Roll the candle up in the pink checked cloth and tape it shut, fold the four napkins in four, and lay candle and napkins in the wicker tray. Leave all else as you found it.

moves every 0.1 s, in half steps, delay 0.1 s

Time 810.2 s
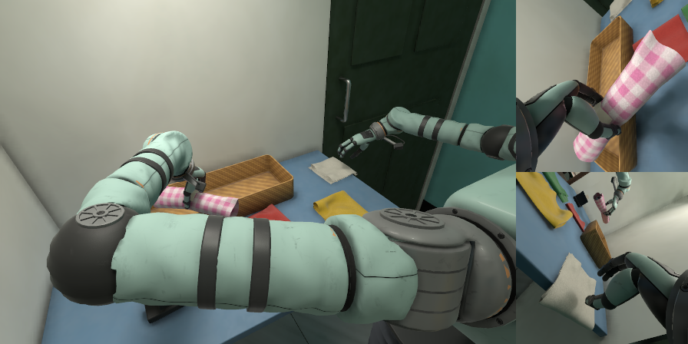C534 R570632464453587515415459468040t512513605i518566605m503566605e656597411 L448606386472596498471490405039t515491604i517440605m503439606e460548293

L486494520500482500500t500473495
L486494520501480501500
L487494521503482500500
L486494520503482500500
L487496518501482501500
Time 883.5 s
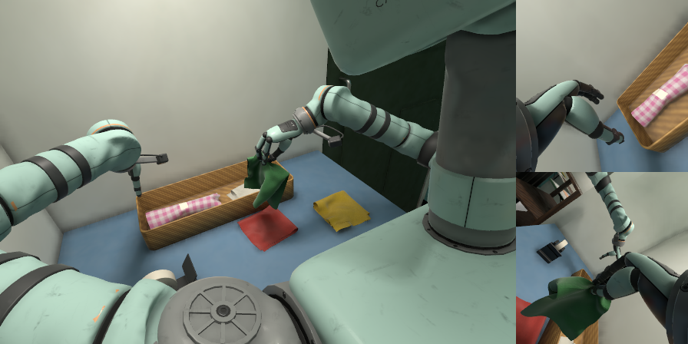C534 R496586392453588506417458464000t513530605i518542605m504543606e600589394 L416591386485598512542517411068t513501605i518420605m503420605e414545287

R475496529501502504500
R475496529501502504500
R475498529503502503500
R475498529503502503500
R475496532504504504500
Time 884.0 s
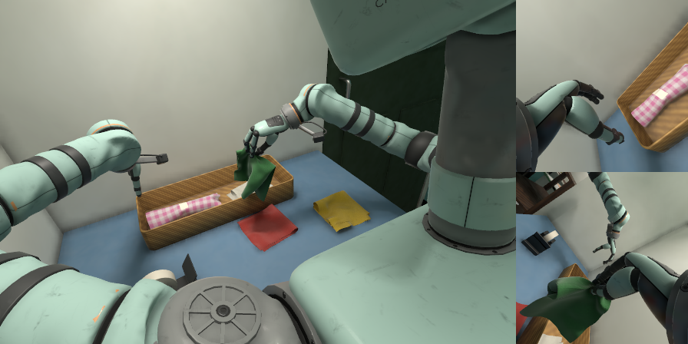C534 R488586401451587509417456465000t513530605i518542605m504543606e593589394 L416591386485598512542517411068t513501605i518420605m503420605e414545287

R475496532
R475496529501502504500
R475496529501502504500
R475496529
R475496529501502504500
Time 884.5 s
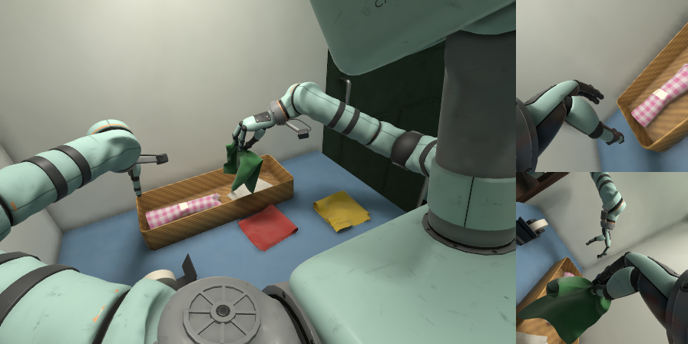C534 R480585410448585511418454466000t513530605i518542605m504543606e584588394 L416591386485598512542517411068t513501605i518420605m503420605e414545287

R474498528
R474498528500504503500
R476498526
R476502526500502503500
R474508525501502504500
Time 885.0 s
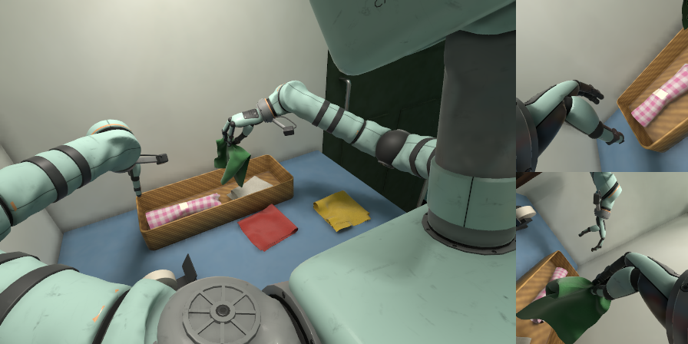C534 R472586418447584511418453467000t513530605i518542605m504543606e575585393 L416591386485598512542517411068t513501605i518420605m503420605e414545287

R474512522501502504500
R477514519500502503500
R483512517500504503500
R489506511
hold
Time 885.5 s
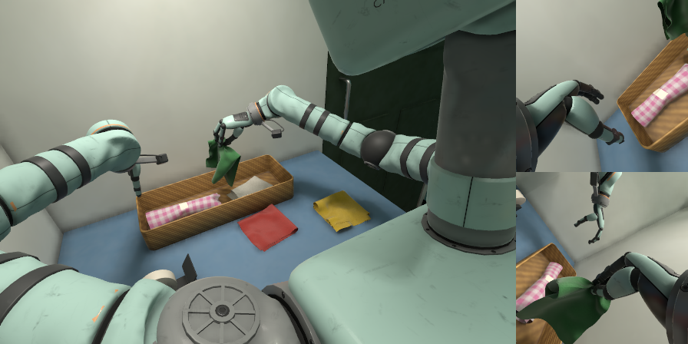C534 R465590425445582512419450469000t513530605i518542605m504543606e566584391 L416591386485598512542517411068t513501605i518420605m503420605e414545287

R501498499
hold
hold
hold
hold
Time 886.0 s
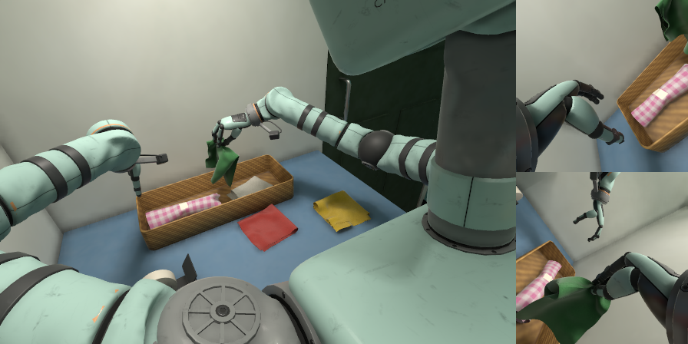C534 R464590426444582512419450469000t513530605i518542605m504543606e565584390 L416591386485598512542517411068t513501605i518420605m503420605e414545287

R506496497
hold
R506496497
hold
hold
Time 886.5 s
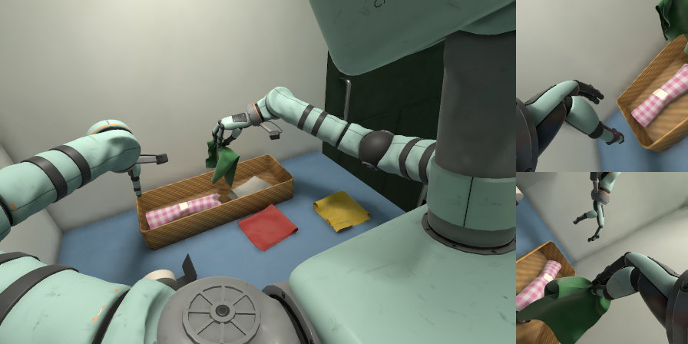C534 R464590426445582512419450469000t513530605i518542605m504543606e565584390 L416591386485598512542517411068t513501605i518420605m503420605e414545287

hold
hold
hold
hold
R501500496499498501500
R502504493
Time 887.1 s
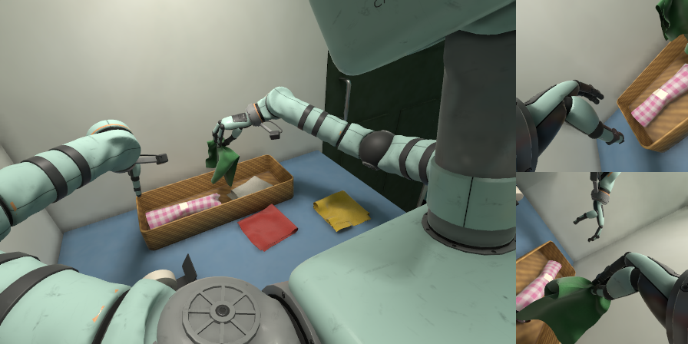C534 R464590426444582512419450469000t513530605i518542605m504543606e565584390 L416591386485598512542517411068t513501605i518420605m503420605e414545287

R499510490500496500500
R497514489
R499516490500496500500
R502518490500494500500
R502518490
